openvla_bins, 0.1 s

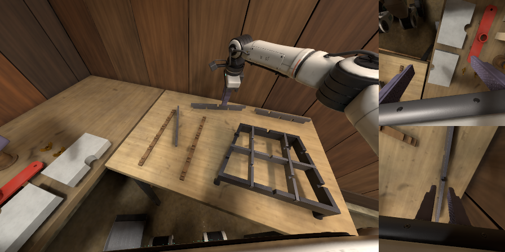R 174 -126 653, 2 53 85, 7 -84 53, 26. L -405 33 222, 0 67 74, -100 5 -5, 128. Base. Head -4 48. Camera 464, 0 -67 -74

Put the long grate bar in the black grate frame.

128 133 136 128 128 128 51 128 128 128 128 128 128 255 128 128 128 128 128
